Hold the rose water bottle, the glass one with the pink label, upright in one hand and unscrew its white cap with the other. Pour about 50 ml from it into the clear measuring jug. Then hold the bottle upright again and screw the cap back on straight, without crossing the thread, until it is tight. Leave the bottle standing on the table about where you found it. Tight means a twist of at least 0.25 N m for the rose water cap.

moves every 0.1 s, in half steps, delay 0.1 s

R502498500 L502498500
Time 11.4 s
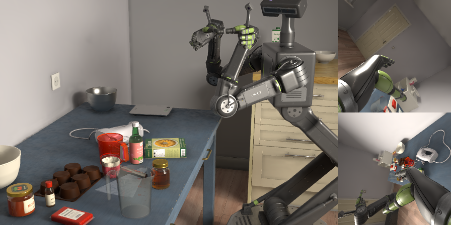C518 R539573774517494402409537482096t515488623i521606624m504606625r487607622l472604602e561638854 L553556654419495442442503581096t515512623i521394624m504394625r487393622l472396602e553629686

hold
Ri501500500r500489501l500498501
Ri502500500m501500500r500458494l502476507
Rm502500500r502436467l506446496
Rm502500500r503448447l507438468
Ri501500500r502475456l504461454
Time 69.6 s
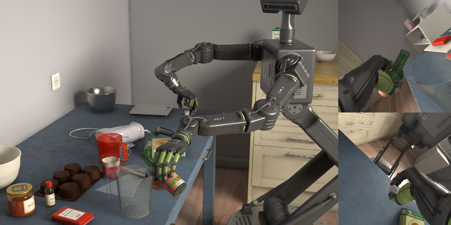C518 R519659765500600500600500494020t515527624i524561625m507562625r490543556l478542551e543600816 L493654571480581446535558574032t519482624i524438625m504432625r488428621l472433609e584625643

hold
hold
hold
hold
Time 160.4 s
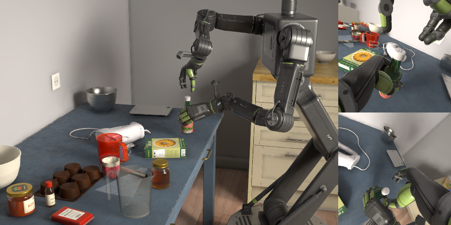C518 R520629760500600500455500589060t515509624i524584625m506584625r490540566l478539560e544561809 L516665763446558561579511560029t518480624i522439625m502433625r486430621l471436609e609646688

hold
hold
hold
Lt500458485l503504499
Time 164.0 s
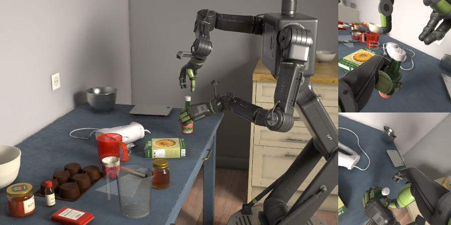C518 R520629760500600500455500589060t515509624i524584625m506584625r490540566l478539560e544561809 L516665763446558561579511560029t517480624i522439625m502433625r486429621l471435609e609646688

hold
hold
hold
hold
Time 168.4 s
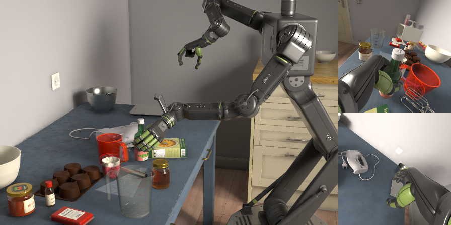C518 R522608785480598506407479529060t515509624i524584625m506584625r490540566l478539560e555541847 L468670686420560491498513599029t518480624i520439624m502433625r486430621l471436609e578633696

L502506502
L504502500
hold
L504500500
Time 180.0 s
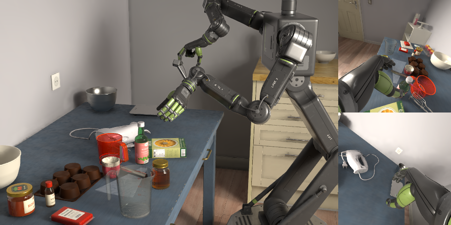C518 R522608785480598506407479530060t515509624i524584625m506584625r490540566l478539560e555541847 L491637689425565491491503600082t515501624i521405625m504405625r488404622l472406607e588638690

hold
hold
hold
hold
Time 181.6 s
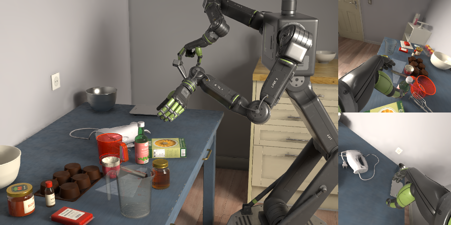C518 R522608785480598506407479530060t515509624i524584625m506584625r490540566l478539560e555541847 L491637689425565491491503600082t515501624i521405625m504405625r488404622l472406607e588638690

hold
hold
hold
hold
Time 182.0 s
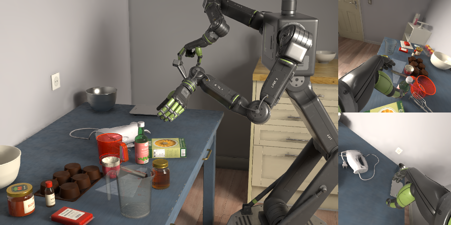C518 R522608785480598506407479530060t515509624i524584625m506584625r490540566l478539560e555541847 L491637689425565491491503600082t515501624i521405625m504405625r488404622l472406607e588638690

hold
hold
hold
hold
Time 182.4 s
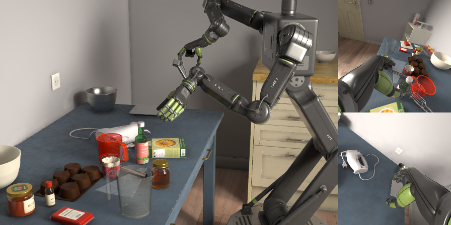C518 R522608785480598506407479530060t515509624i524584625m506584625r490540566l478539560e555541847 L491637689425565491491503600082t515501624i521405626m504405625r488404622l472406607e588638690

hold
hold
hold
hold
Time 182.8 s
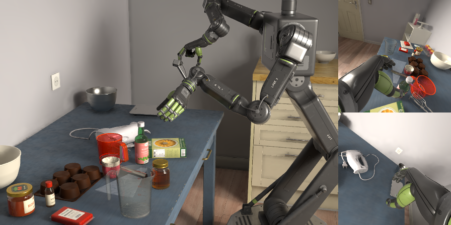C518 R522608785480598506407479530060t515509624i524584625m506584625r490540566l478539560e555541847 L491637689425565491491503600082t515501624i521405625m504405625r488404622l472406607e588638690

hold
hold
hold
hold
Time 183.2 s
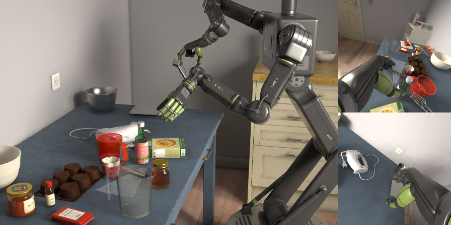C518 R522608785480598506407479530060t515509624i524584625m506584625r490540566l478539560e555541847 L491637689425565491491503600082t515501624i521405625m504405625r488404622l472406607e588638690

hold
hold
hold
hold
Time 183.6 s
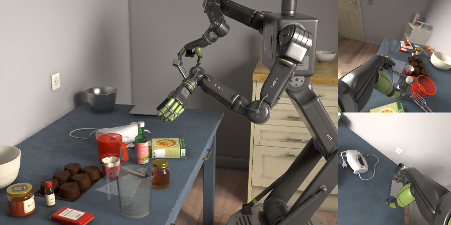C518 R522608785480598506407479530060t515509624i524584625m506584625r490540566l478539560e555541847 L491637689425565491491503600082t515501624i521405625m504405625r488404622l472406607e588638690

hold
hold
hold
hold
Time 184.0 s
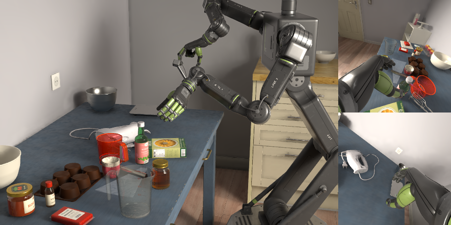C518 R522608785480598506407479530060t515509624i524584625m506584625r490540566l478539560e555541847 L491637689425565491491503600082t515501624i521405625m504405625r488404622l472406607e588638690

hold
hold
hold
hold
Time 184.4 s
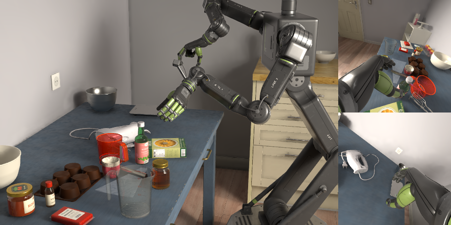C518 R522608785480598506407479530060t515509624i524584625m506584625r490540566l478539560e555541847 L491637689425565491491503600082t515501624i521405626m504405625r488404622l472406607e588638690

hold
hold
hold
hold
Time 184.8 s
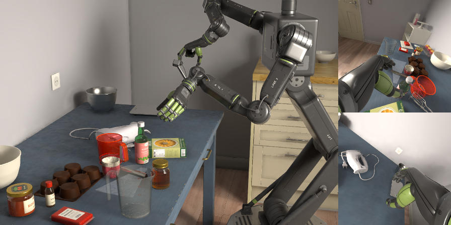C518 R522608785480598506407479530060t515509624i524584625m506584625r490540566l478539560e555541847 L491637689425565491491503600082t515501624i521405626m504405625r488404622l472406607e588638690

hold
hold
hold
hold
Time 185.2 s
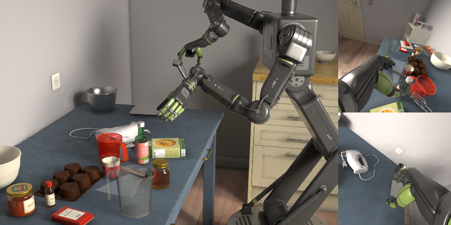C518 R522608785480598506407479530060t515509624i524584625m506584625r490540566l478539560e555541847 L491637689425565491491503600082t515501624i521405625m504405625r488404622l472406607e588638690

done
